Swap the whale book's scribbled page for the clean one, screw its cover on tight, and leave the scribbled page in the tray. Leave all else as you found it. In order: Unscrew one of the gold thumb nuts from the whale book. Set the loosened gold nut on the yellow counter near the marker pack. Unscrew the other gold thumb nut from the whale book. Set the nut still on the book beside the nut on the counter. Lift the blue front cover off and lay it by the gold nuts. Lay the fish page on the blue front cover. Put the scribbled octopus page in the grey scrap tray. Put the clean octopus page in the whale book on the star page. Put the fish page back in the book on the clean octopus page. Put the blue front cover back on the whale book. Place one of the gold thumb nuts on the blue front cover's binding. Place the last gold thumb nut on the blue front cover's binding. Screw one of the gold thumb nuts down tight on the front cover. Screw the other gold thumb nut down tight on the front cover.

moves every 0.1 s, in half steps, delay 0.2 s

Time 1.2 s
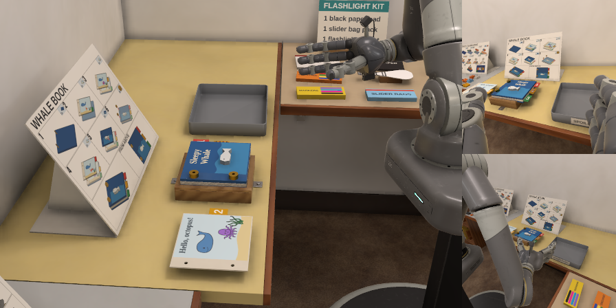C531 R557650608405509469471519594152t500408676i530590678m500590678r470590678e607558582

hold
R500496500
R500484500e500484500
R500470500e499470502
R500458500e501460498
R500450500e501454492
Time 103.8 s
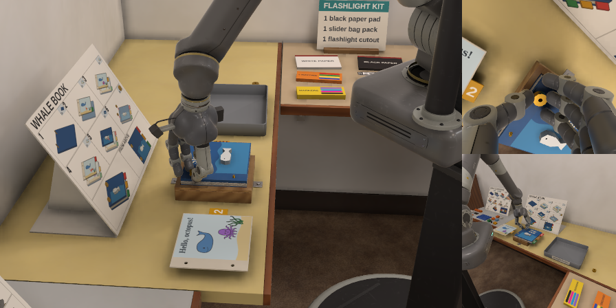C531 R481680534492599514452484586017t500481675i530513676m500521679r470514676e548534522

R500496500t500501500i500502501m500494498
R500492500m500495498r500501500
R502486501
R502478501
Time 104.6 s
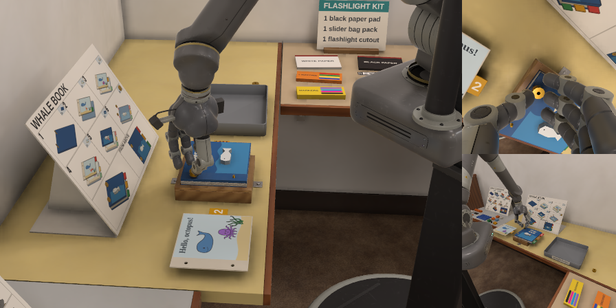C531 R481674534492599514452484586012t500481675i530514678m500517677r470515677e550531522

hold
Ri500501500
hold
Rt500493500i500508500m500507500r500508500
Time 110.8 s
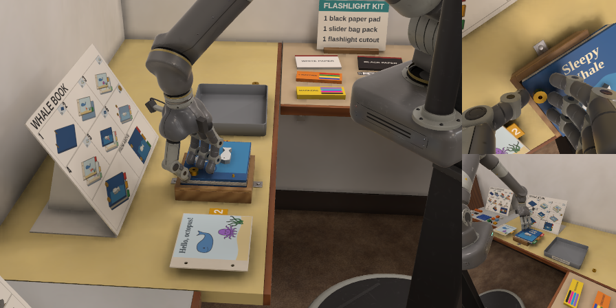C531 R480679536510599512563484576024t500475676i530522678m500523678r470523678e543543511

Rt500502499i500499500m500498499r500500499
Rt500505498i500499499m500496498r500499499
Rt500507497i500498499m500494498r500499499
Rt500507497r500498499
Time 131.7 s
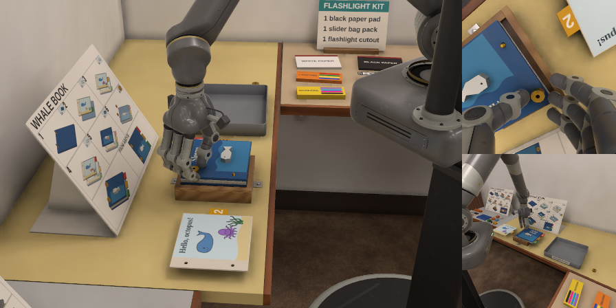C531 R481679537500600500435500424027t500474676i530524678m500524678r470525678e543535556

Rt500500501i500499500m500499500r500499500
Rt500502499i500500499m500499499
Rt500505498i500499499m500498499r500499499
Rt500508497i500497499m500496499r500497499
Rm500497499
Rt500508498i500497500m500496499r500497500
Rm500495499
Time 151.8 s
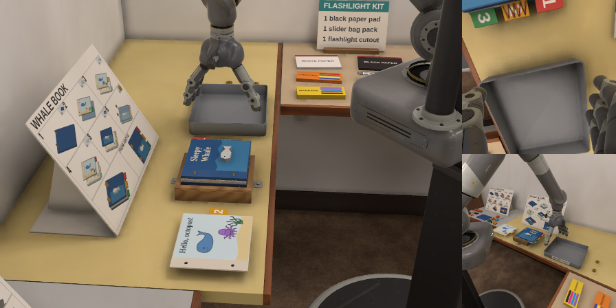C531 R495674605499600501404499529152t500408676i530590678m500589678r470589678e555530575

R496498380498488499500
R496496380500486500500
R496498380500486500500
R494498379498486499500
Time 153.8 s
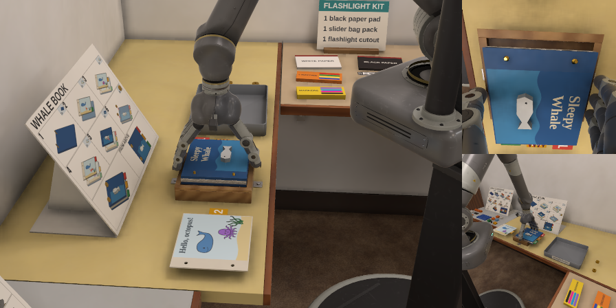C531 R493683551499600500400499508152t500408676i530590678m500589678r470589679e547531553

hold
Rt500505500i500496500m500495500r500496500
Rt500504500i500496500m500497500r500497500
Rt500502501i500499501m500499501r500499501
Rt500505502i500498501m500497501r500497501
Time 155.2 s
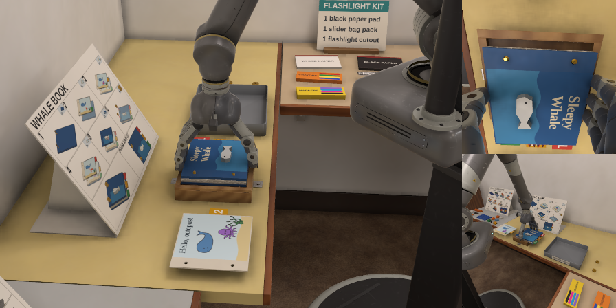C531 R493683551499600500400499508146t500414676i530583679m500583678r470583678e547531553

R501498518
R501500518
R501500513
R502498510
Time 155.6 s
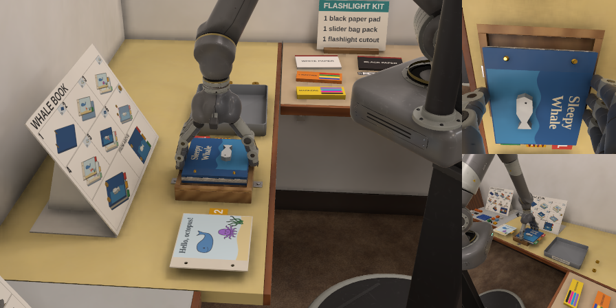C531 R493683553499600500400499508146t500414676i530583679m500583678r470583678e547530554

hold
hold
R498500499
hold
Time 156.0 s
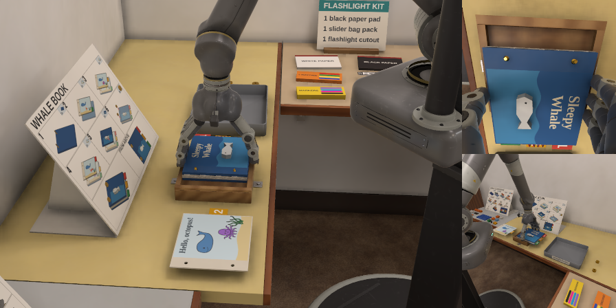C531 R494683556499600500400499508146t500414676i530583679m500583678r470583678e548530555

hold
hold
R502496501
R502492501
R500488500
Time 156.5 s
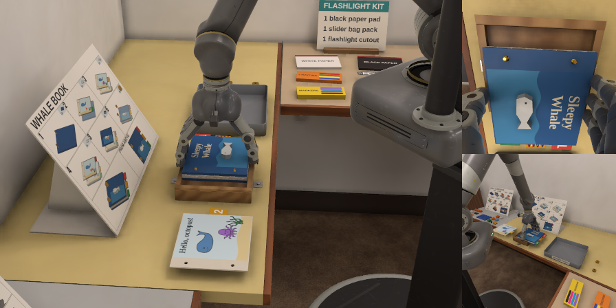C531 R493683556499600500400499508146t500414676i530583679m500583678r470583678e547531555

R500486500
R500488500
R500488500
R500488500
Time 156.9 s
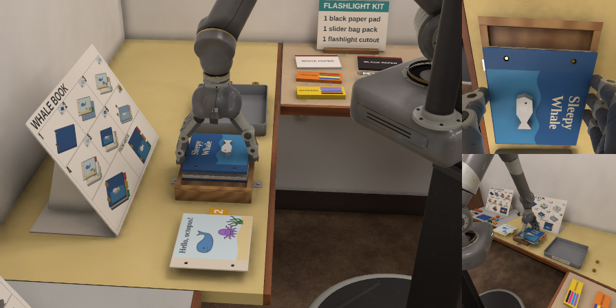C531 R493680556499600500400499508146t500414676i530583679m500583678r470583678e549529555

R500492500
R502496501
R500498500
hold
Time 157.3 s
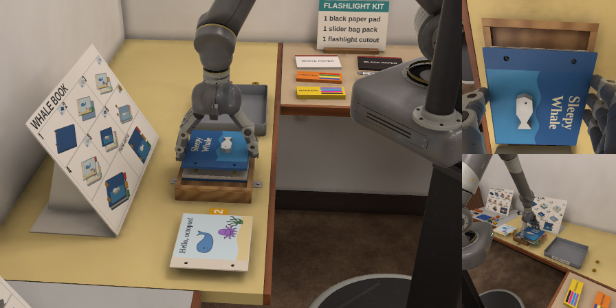C531 R493679555499600500400499508146t500414676i530583679m500583678r470583678e550528555

hold
R507494544
R510490590497500501500
R513492609
R513498609497500501500
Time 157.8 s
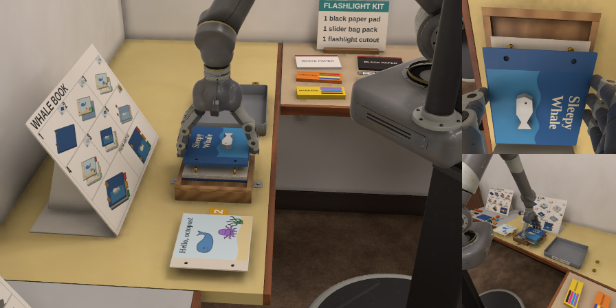C531 R494678562499600500400499508146t500414676i530583679m500583678r470583678e551528557

R512500606498500499500
R513498609498502499500
R513498609
R514498607497500501500
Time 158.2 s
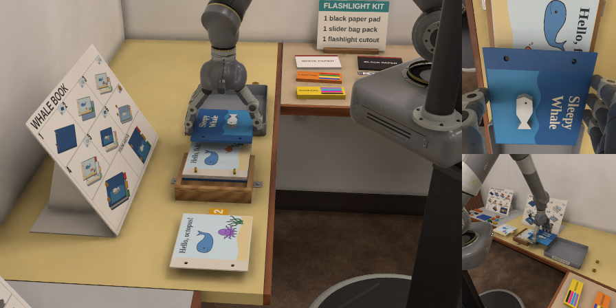C531 R497677586499600498400499508146t500414676i530583679m500583678r470583678e554529571

R512498606
R513498609500502500500
R514498607500502500500
R511498608497502501500
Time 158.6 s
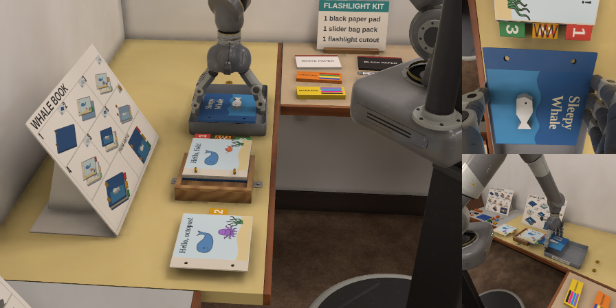C531 R500677614498600496400499509146t500414676i530583679m500583678r470583678e559533588

R513500609
R513500609
R512498606500500500500
R512498606499500502500
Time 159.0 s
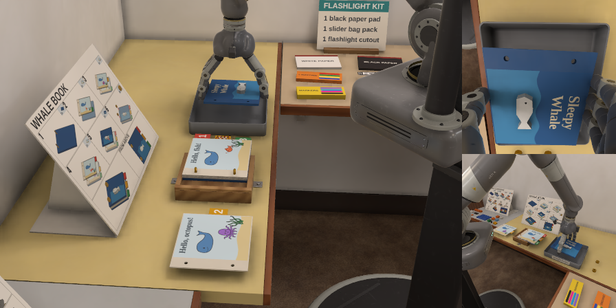C531 R503677638498600494400499510146t500414676i530583679m500583678r470583678e562540600

R511498608499502502500
R511498608497502501500
R512498606
R514502607
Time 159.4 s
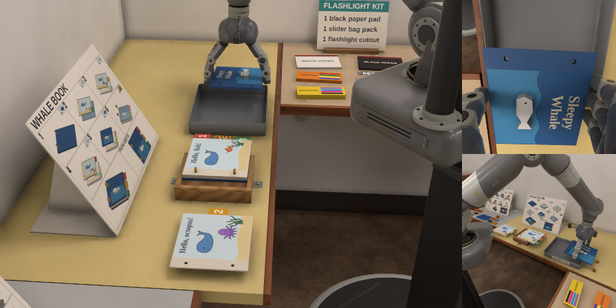C531 R505677659498600492401498510146t500414676i530583679m500583678r470583678e563546609

R512514597500502500500
R510530581
R505548557
R502556534
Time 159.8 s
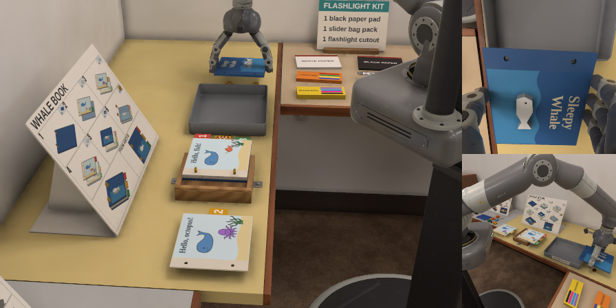C531 R507679681498600491401499511146t500414676i530583679m500583678r470583678e564561619

R502550521
R501538513
R501520507i500497500m500494502r500496501
R499504502500498500500t500506502i500498500m500495502r500497501
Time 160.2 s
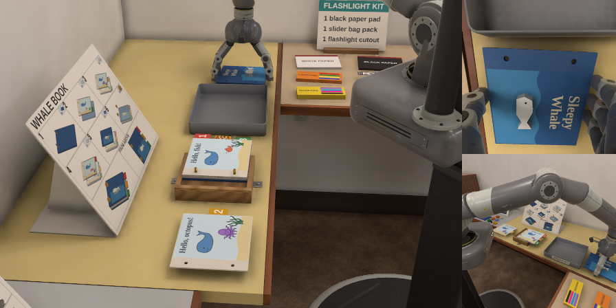C531 R508690689498600491401499511146t500414676i530583679m500583678r470583678e563575625

Rt500502500i500499500m500499500r500499500
Rt500499500i500501501m500501500r500501500
R500500500t500498500i500502501m500502500r500502500
Rt500497500i500503501m500503500r500504500
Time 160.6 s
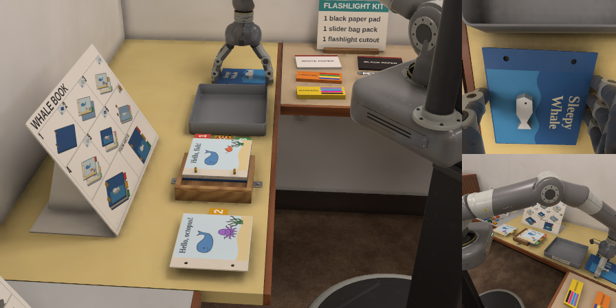C531 R508692689498600491401499510147t500413676i530584679m500584678r470584678e563578626

Rt500497501i500504500m500504500r500504500
Rt500496500m500505500r500504500
Ri500503499
hold
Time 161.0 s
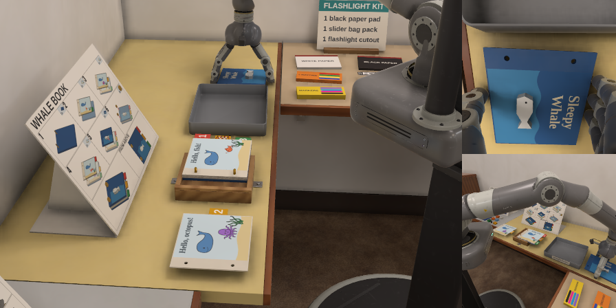C531 R508692690498600491401499510152t500409676i530588679m500588678r470588678e563578626

hold
R500448496
R499404487t500501500m500499500
R495412452502500501500i500499500
R490454410
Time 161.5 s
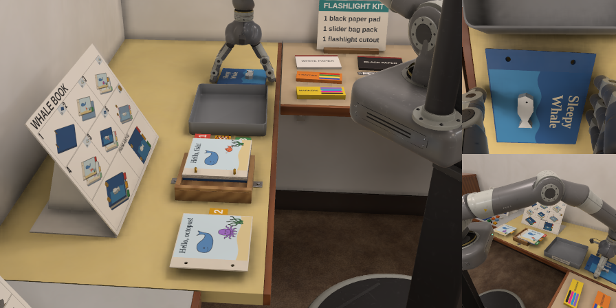C531 R508685689498600491401499510152t500407676i530590678m500591678r470590678e564570624

R486480389501500498500
R486492384503500499500
R486498382
R486498382500498500500
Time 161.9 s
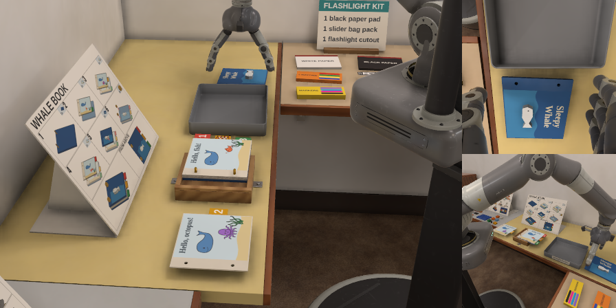C531 R506675669498600493401498510152t500408676i530589678m500590678r470590678e564550612

R486498382501498498500
R486500382
R486500382503500499500
R488500383
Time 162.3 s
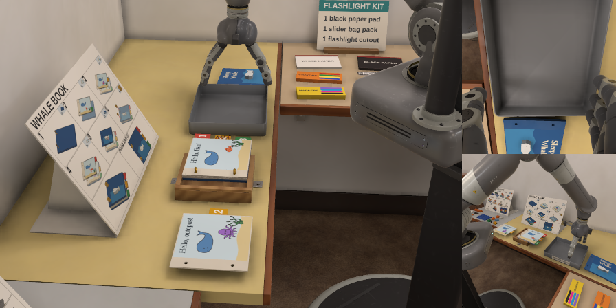C531 R503675642498600494400498509152t500408676i530589678m500590678r470590678e562539600

R486498382500498500500e484468438
R486498382500498500500e482472437
R486500382503498499500e485476439
R486500382
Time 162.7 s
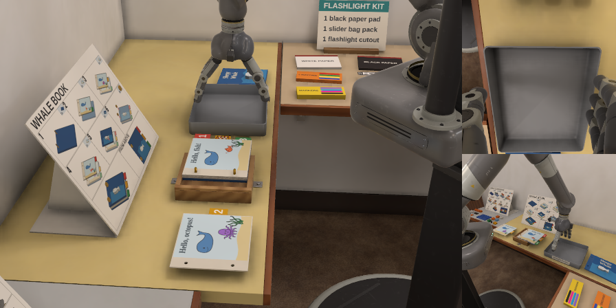C531 R500675616498600496400498509152t500408676i530589678m500590678r470590678e559531586

R486498382501500498500
R486498384501500498500
R486500382502498501500
R486500382502498501500
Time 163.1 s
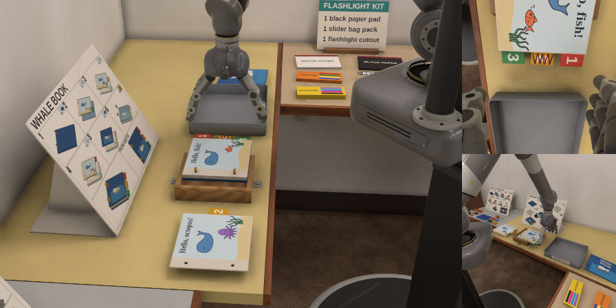C531 R498675593498600498400498509152t500408676i530589678m500590678r470590678e557528575

R488498383
R489498392501500498500
R493500436
R496500479
